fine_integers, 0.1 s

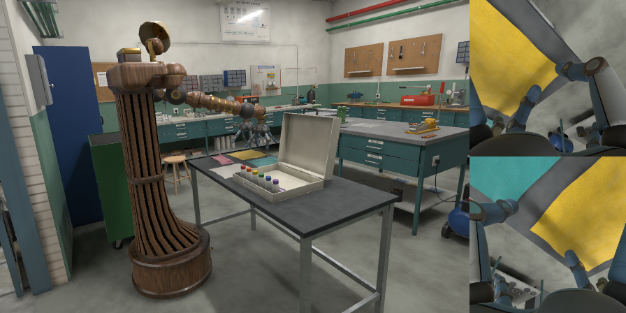R 811 -66 87, 0 0 -100, 1 100 0, 112, tips 0 -72 179, 146 0 157, 0 60 179, -142 0 161. L 813 159 86, 0 0 -100, 1 100 0, 41, tips 0 30 179, 146 0 157, 0 -30 179, -146 0 157. Base. Camera -444 -1877 590, 47 85 -26, 87 -49 -5
81106,-6599,8730,171,31409,9,11244,0,-7192,17916,14638,-4,15715,-8,6012,17935,-14216,9,16102,81332,15938,8598,160,31391,0,4053,0,3011,17927,14555,3,15741,-30,-3001,17877,-14573,13,15732,0,0,0

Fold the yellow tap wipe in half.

81506,-6398,8578,175,31391,0,9157,0,-6042,17916,14577,-4,15726,-8,4714,17935,-14561,9,15776,81656,15667,8390,174,31379,3,4023,0,3015,17922,14563,3,15732,-31,-3015,17874,-14580,14,15724,22,-3,-1
